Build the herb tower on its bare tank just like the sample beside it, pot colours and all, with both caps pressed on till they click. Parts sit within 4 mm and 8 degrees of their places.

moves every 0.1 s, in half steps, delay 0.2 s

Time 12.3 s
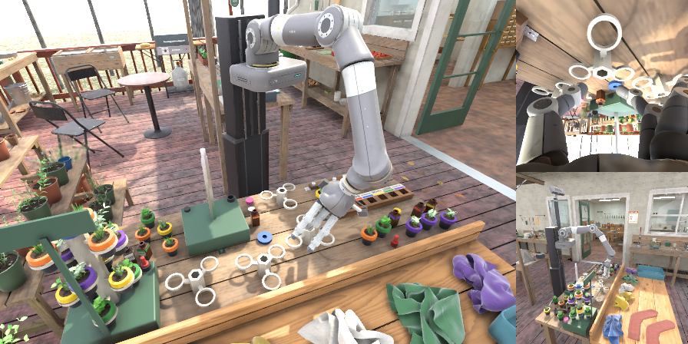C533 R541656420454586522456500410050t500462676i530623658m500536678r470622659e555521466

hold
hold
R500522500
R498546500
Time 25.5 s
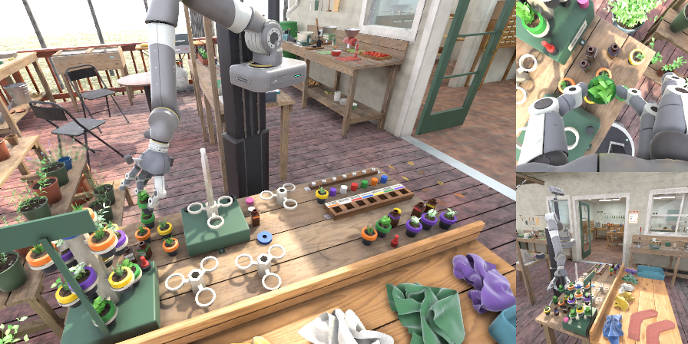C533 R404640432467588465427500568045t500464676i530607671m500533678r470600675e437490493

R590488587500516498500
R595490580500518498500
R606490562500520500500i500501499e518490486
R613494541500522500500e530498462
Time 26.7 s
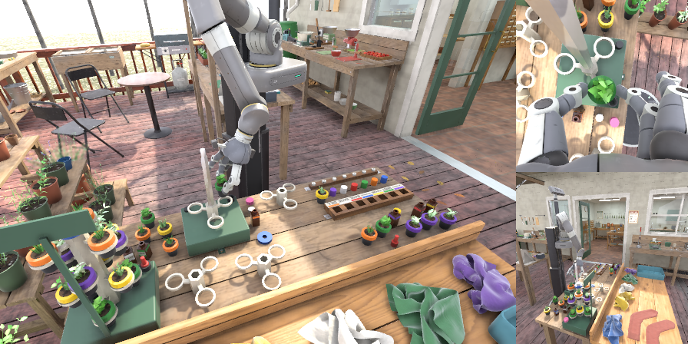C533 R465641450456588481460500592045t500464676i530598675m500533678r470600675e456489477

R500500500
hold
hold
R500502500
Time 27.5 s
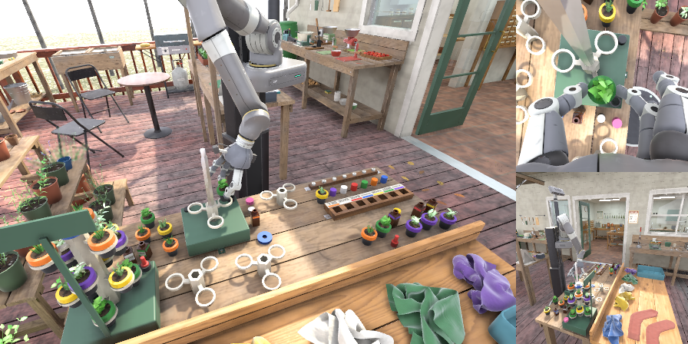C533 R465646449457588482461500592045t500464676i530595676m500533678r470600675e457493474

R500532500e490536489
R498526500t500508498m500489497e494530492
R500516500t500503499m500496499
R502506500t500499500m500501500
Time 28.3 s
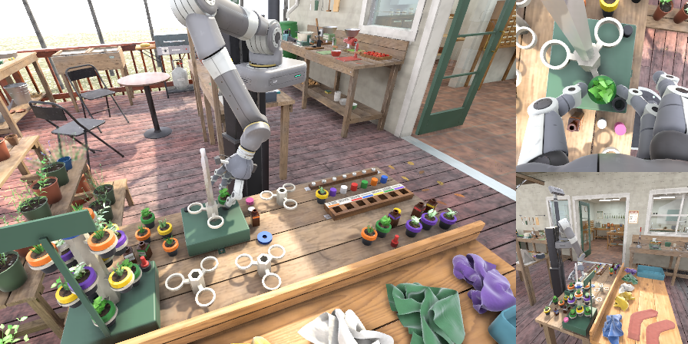C533 R465655449457588482460500592049t500463676i530595676m500535678r470600675e455504470

Ri500520489r500514491
Ri500522486r500513492
R500494500i500516489r500506495
R500472500i500511491r500513490
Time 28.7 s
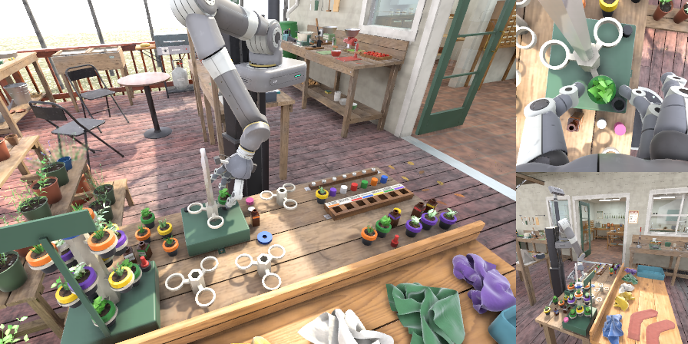C533 R465655449457588482461500592061t500457676i530609669m500541678r470611668e455504470

R500450500i500507494
R497438503500498500500r500509493e505438528
R490438508500494502500i500505496e495438536
R469454523500486502500e481452543
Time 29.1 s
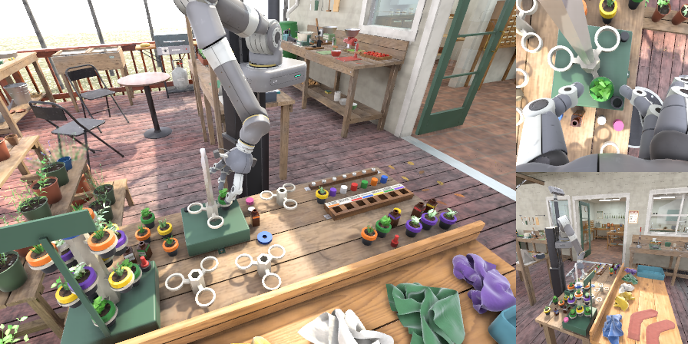C533 R465647449457588481460500592063t500456676i530620661m500542678r470622659e456497472

R443474537500476502500e455466557
R411496542500464498500i500501499r500502498e425484578
R388512534503458497500r500502498e410492595
R375522514506458491500e423494592
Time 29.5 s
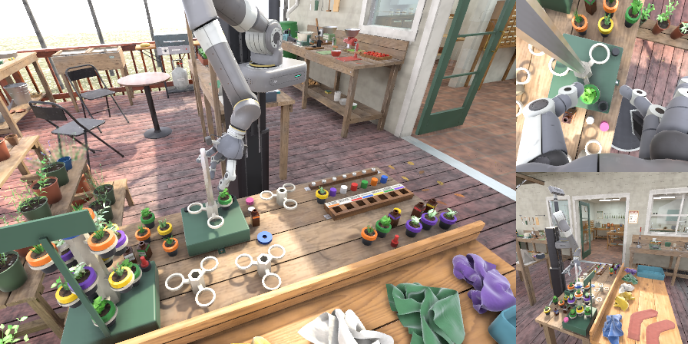C533 R456638454459588475447500585063t500456676i530625657m500542678r470623659e451486482

R370524492509460490500
R372522474511462488500
R377522465513464489500r500503497
R378522461515466489500
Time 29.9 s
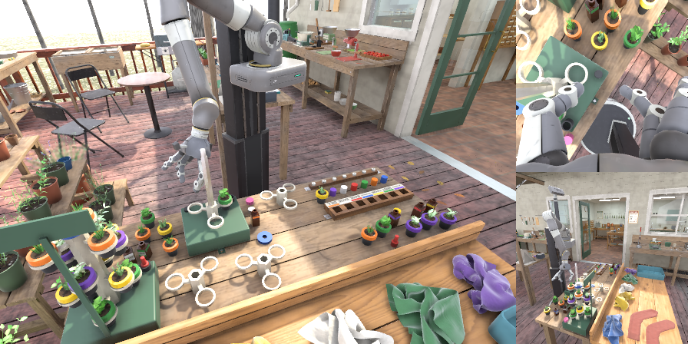C533 R429643455474591469423500564064t500456676i530625657m500542678r470623659e435485500

R382522462517466490500
R391528464515468491500
R405536470514472495500
R435544481509482498500
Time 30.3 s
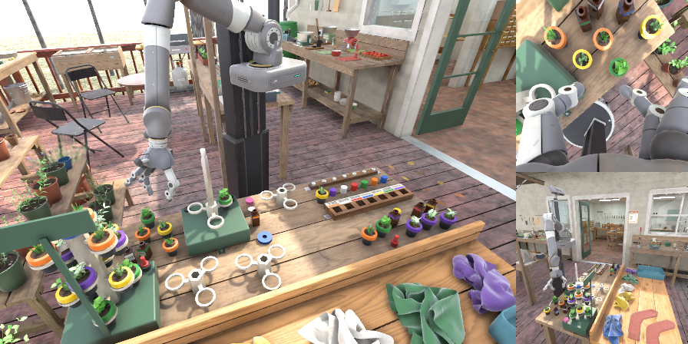C533 R402649446489596475409500541064t500456676i530625657m500542678r470622659e434490497

R468546488504490499500
R488532497
hold
hold
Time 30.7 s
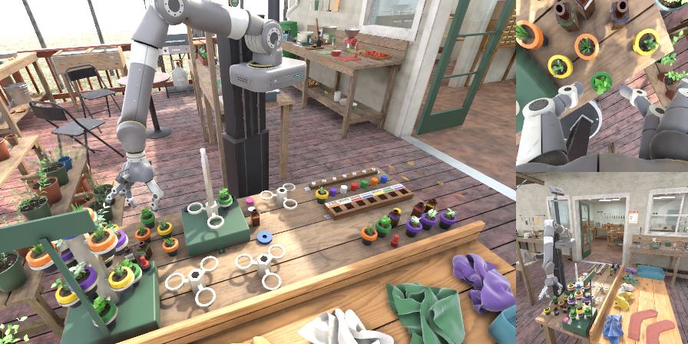C533 R390659443495598480404501528064t500456676i530625657m500542678r470622659e431505491

hold
hold
R502524499
R502546500
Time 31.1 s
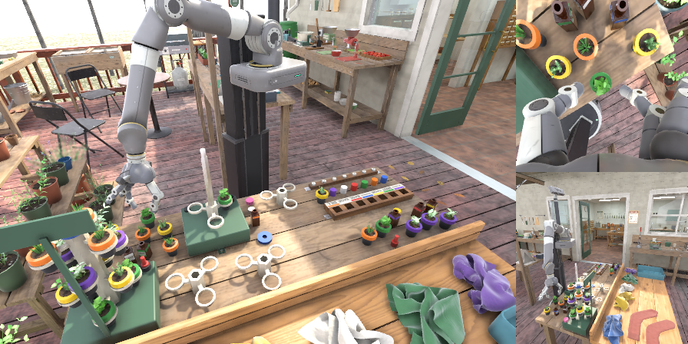C533 R389659443494598480404500529064t500456676i530625657m500542678r470622659e430506491

R502550500
R500542500t500504500m500496500r500502498
R500528500t500505500m500495500
R500514502
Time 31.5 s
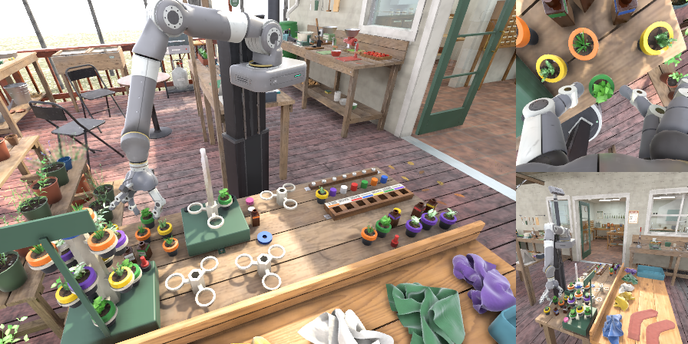C533 R390668443494598480404500529063t500456676i530625657m500542678r470622659e429513490

R500506502t500505500m500495500r500503497
R500504500t500505500m500495500
Rt500505500m500495500
Rt500505500m500495500
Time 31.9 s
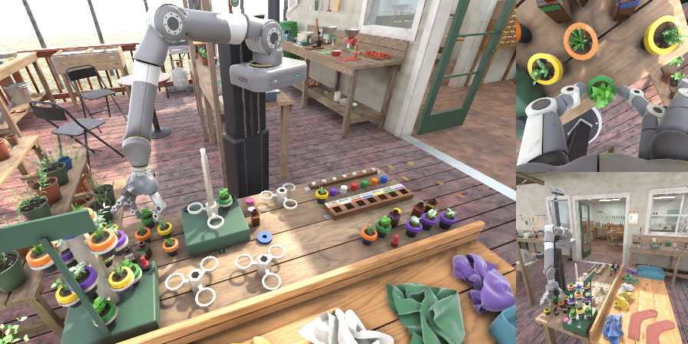C533 R390671443494598480404500529053t500461676i530625657m500537678r470621660e428517489

Rt500501500m500499500
Rt500503499i500498502m500494499r500503497
R500494500t500507498i500494505m500488497r500499501
R500474500t500510498i500493506m500484496r500495504
R502450500t500509498i500493506r500492506
R510432501500494500500t500510498i500492506m500485496r500492506
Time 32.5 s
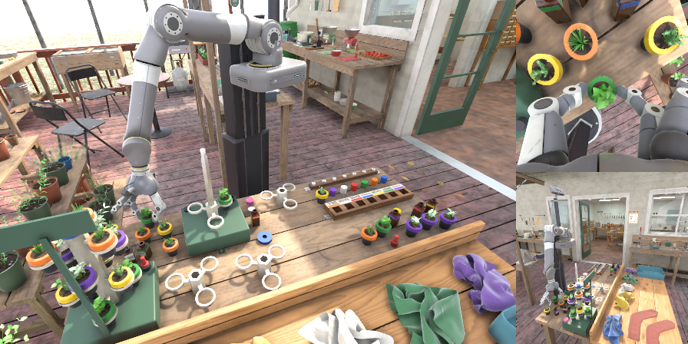C533 R390671443494598480404500529046t500464676i530623659m500533678r470620661e428517489

R525426500500488500500i500492506r500492506
R552430497500474500500i500492506r500492505
R582438494500458498500i500492505r500495503
R603444491502448499500
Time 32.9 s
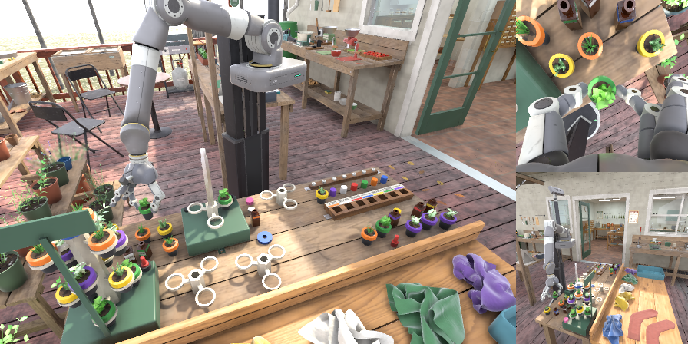C533 R392657443494598479403500524045t500464676i530613666m500532678r470612668e431504491

R614446490502444499500i500497502r500496502
R618450489500442498500i500496502r500495503
R612456491500444498500
R593474492500452498500i500497501r500496502
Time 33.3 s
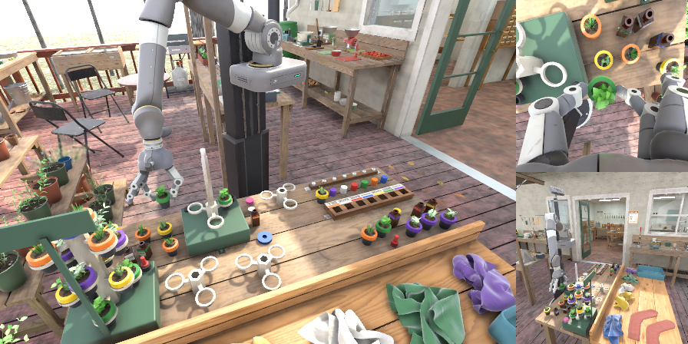C533 R414644441502598479401499487045t500464676i530606671m500532678r470606671e437489494

R572494493500464498500i500497502
R545518495500478498500i500496502
R521534497500490498500r500498501
R508526500i500498500r500497501
